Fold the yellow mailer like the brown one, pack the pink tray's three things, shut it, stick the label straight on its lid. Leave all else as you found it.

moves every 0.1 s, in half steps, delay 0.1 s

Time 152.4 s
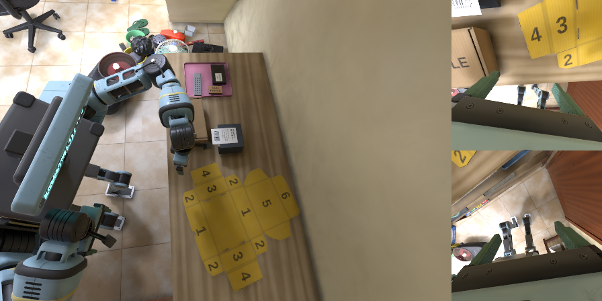C567 R429702258500600499484499401110e413668187 L488725328500600500483500401110e462680400

hold
R500494500e514512502 L500494500e502510498
R498482500e536526509 L500480500e508520497
R498468500e545526516 L500466500e509516493
R500456500e542516522 L500454500500500498500e507504489
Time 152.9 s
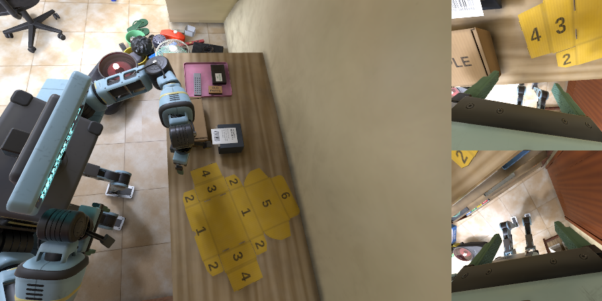C567 R428698259500600499484499401110e419672189 L488720328500600500483500401110e463683399

R498450500e531500522 L498448500e504500487
R500448500e512476514 L500448500e504492485
R500456500e499464506 L500456500e502488488
R500466500e494464501 L500466500e501488490
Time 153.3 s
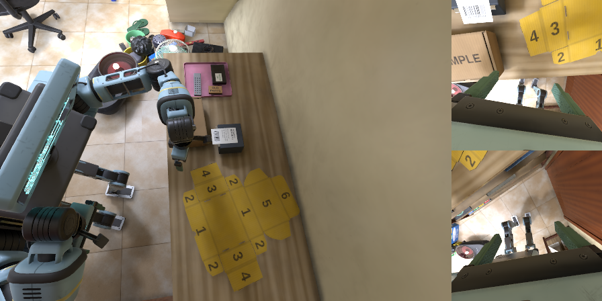C567 R428687259500600499484499401110e422668192 L488709328501600500483500401110e464681396

R500464500e494462501 L500466500e501486490
R502462500e492460499 L502464500e500488488
R502470500e494466499 L500470500500500502500e500494486
R502484500e495478497 L500486500e499496492
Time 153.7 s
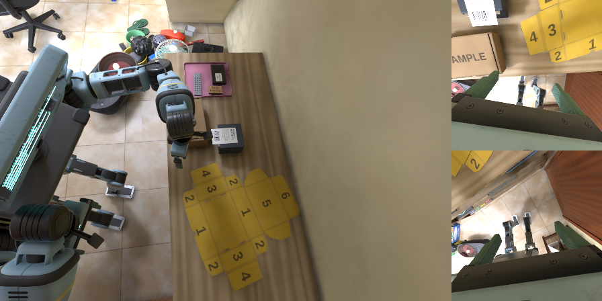C567 R428679259500600499484499401110e421660192 L488701328500600500483500401110e464679394

Le498498500
hold
L500500500
hold
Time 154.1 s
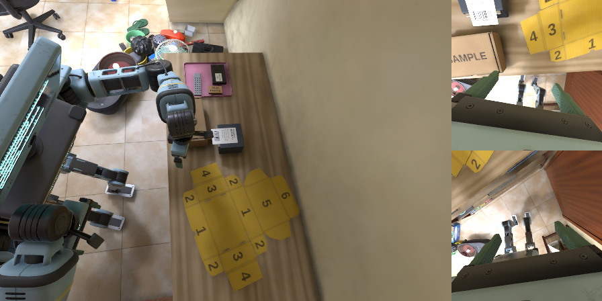C567 R429679259500600499484499401110e421660191 L488702328500600500483500401110e464679394

hold
B501502498
B503506492
B505512485
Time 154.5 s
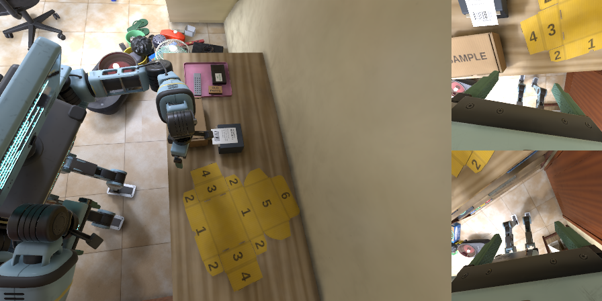C567 R428679259500600499483499402110e420659192 L489701327500600500482500402110e465679394

B508518477
B511523471
B514527465
B516530460
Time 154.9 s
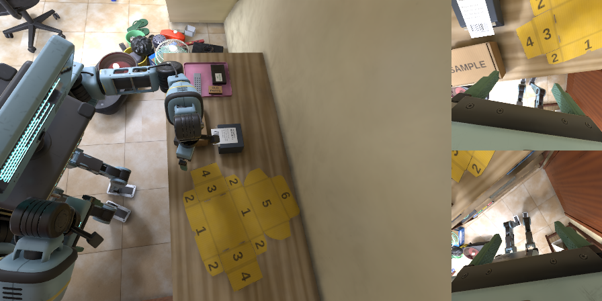C567 R430679261500600499474499403110e416659195 L496701325500600500474500403110e478679392

B517533457
B517534455
B517534455
B517534456
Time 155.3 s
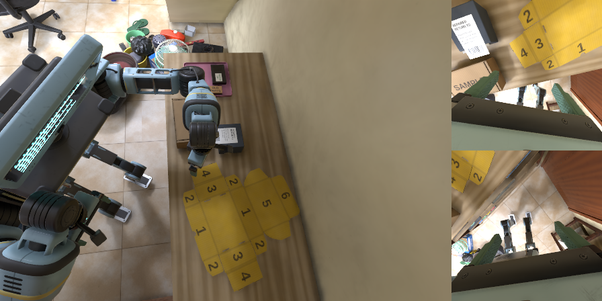C567 R433679265500600499462499408110e410659201 L507701319500600500461500408110e498679388

B516532458
B515529461
B513526466
B511522472
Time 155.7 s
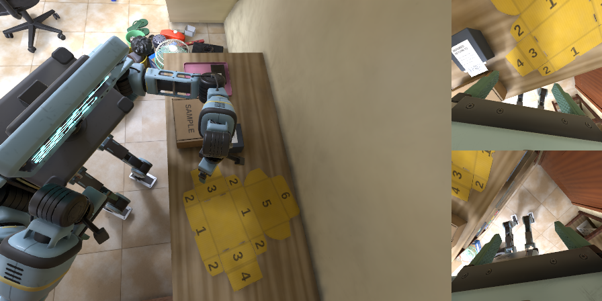C567 R436679267500600499451499413110e405659207 L515701312500600500450500413110e515679382

B508516479
B505510486
B502505494
hold
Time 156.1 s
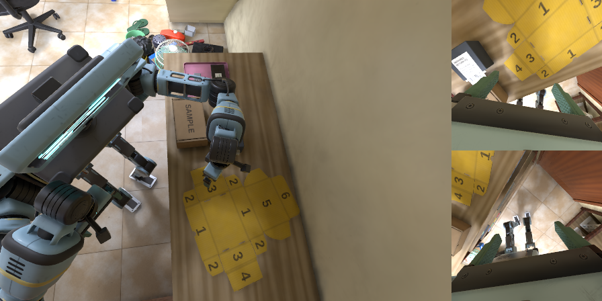C567 R437679268500600499447499415110e403659209 L519701309499600500446500416110e521679379

hold
hold
hold
E500501
E499514
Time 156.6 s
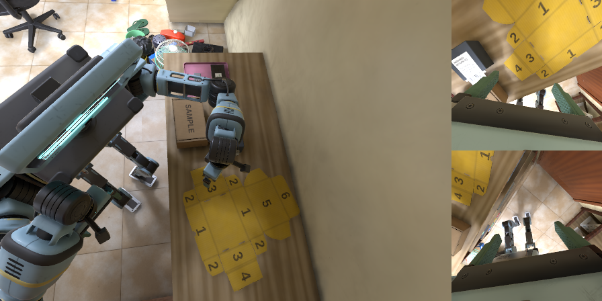C567 R437679268500600499447499415110e403659209 L518701309500600500447500415110e521679379

E497538
E496562
E496570
E497555
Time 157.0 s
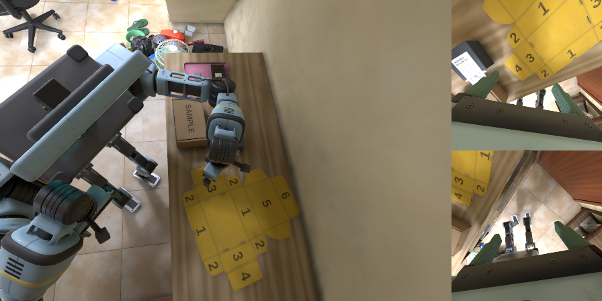C567 R437679268500600499447499415110e403659209 L518701309500600500447500415110e521679380

hold
hold
hold
hold
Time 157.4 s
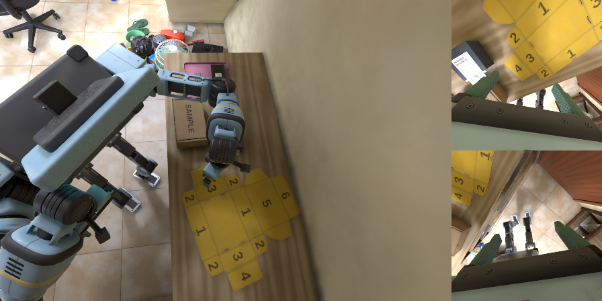C567 R437679268500600499447499415110e403659209 L518701309500600500447500415110e521679380

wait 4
R500500504503502501500
R502502511508502502500
R503504517512504504500
R504504521517506504500e497502499
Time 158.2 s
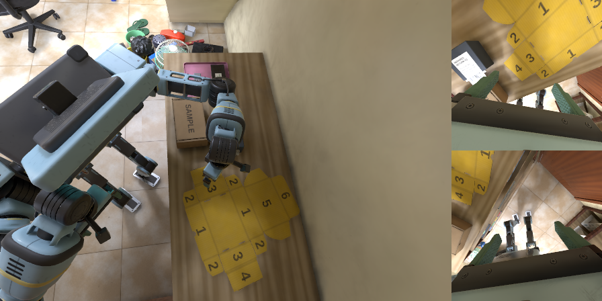C567 R437679270499600503446502416110e404660209 L518701309500600500447500415110e521679380

R503502528520508506500e495504496
R505500535525510506500e498508497
R508498540529512508500e500512496
R510496543533516512500e501514497
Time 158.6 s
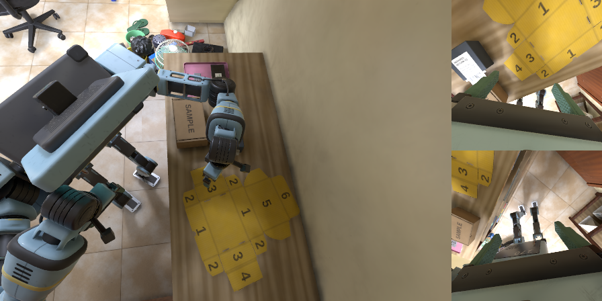C567 R438679276495598520440513421110e404662209 L518701309500600500447500415110e521678380

R513492548539518514500e500518496
R515484552542520514500e501516497
R521476553544524518500e500518496
R525470553548528520500e501520497
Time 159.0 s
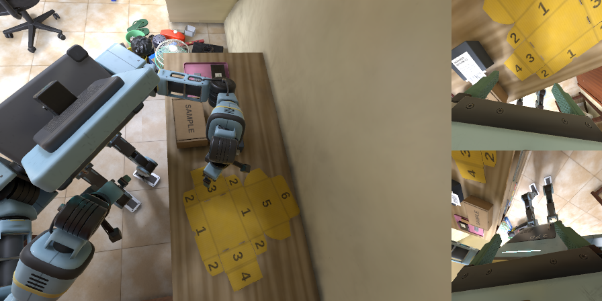C567 R441677287490587548428526436110e404665208 L518701309500600500447500415110e521679379

R533462550550530523500e496522493
R541454543552532527500e497520495
R553448536556536529500e497522495
R562442525557540531500e494524494
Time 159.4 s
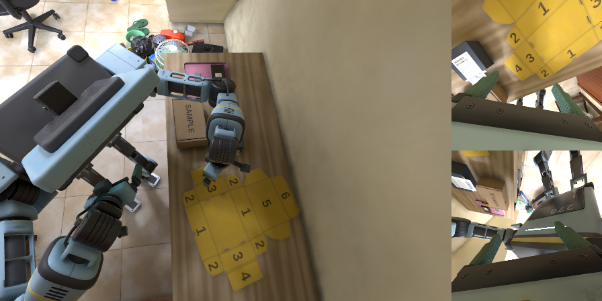C567 R449668298491561579410529467110e404669207 L518701309500600500447500415110e521678379

R574440513557542535500e497528495
R586438499559544539500e498526497
R598442480561546542500e495526496
R606446463562546544500e495526496
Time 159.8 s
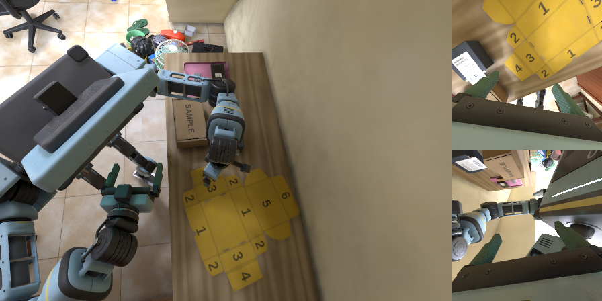C567 R466655300508521597401507507110e403675206 L518701309500600500447500415110e521678380

R615458446563548548500e499526498
R620468431565548552500e496522498
R622478423567546555500e503520501
R620496417568542561500e509518504
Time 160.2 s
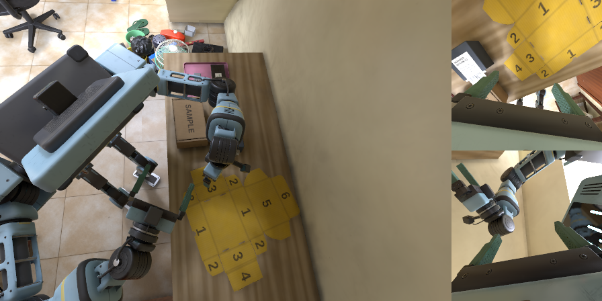C567 R491646287542485589415460533110e403680206 L518701309500600500447500415110e521679379

R619512415570538565500e516514507
R613528416571536566500e520510509
R605544423571536566500e520506509
R593550433569534563500
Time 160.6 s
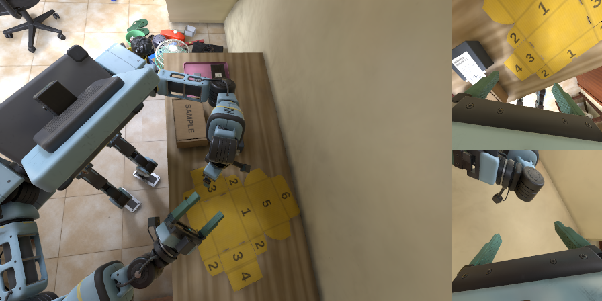C567 R517649269575474561456412517110e407682208 L518701309500600500447500415110e521678379

R579552449561532557500
R563542468549530550500e531486516
R549530491540526546500e536478520
R537520510531522542500e538470524
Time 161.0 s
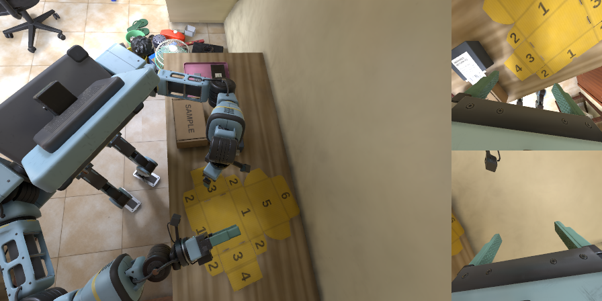C567 R533660259594490532496402482110e413679211 L518701309500600500447500415110e521679379

R525518525523518542500e536466525
R514532531525516544500e535468526
R506550529529514548500e531480523
R500568523536516551500e523490519
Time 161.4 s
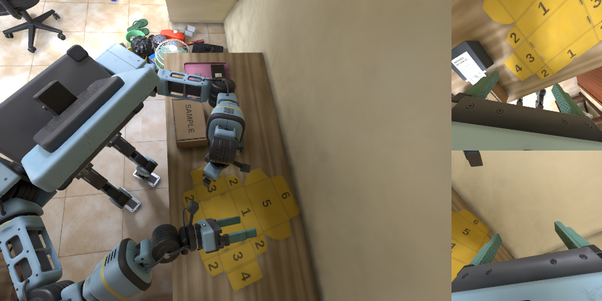C567 R538666264597517520523411461110e420673216 L518701309500600500447500415110e521678380

R492592514541518552500e521504515
R485596509543520551500e513504510
R480604505546522552500e512512509
R474598504544522548500e508516505
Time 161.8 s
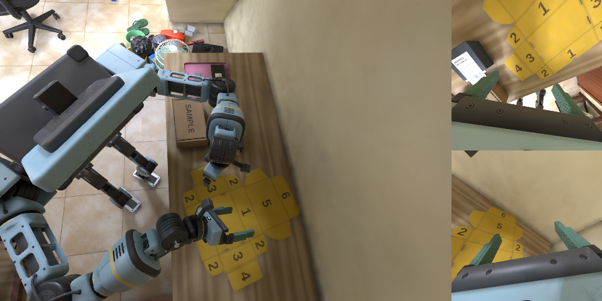C567 R536685267586547518546442433110e424675219 L518701309500600500447500415110e521678380

R473592505539522544500e507522503
R473578505534522540500e504518502
R474568507529520536500e501514502
R475552506522516529500e504510502
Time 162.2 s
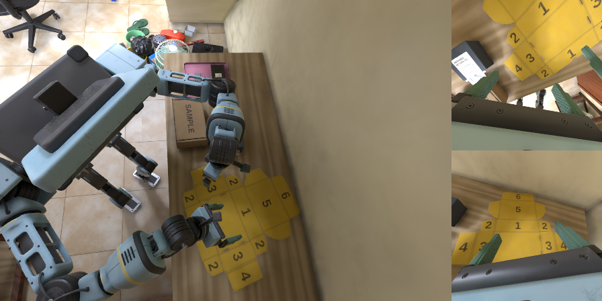C567 R530704268571568521545480413110e425679219 L518701309500600500447500415110e521678380

R480544505516512523500e504512502
R485534502513510518500e504510502
R489520502510508513500e501506502
R492512502505504509500e497502499
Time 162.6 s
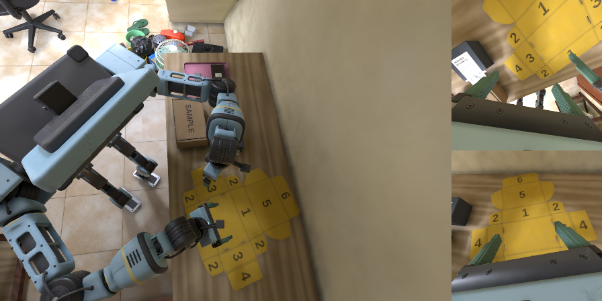C567 R526713269561576524539498408110e425681220 L518701309500600500447500415110e521679379

hold
R500502500500500500500
hold
hold
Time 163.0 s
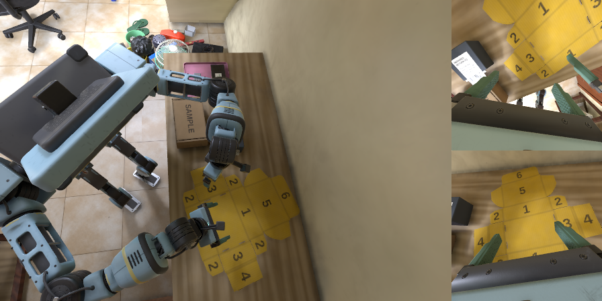C567 R525714269559577524538500407110e425681220 L518701309500600500447500415110e521678380

hold
Le500482504
Le500462519
R500498500 Le498452520
Le498452515
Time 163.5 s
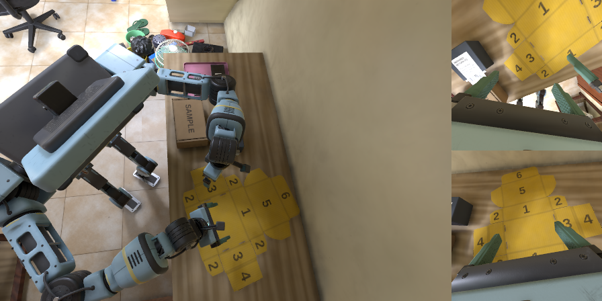C567 R525714269559577524538500407110e425680220 L518701309500600500447500415110e521672382

Re499504498 Le495456515
Le493456516
Le491452512
Le493464507
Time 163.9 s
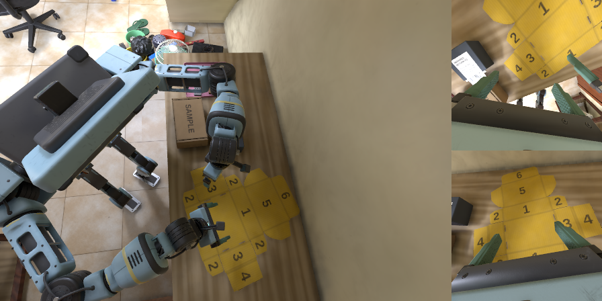C567 R525714269559577524538500407110e425681220 L518701309500600500447500415110e519662385

hold
hold
hold
hold
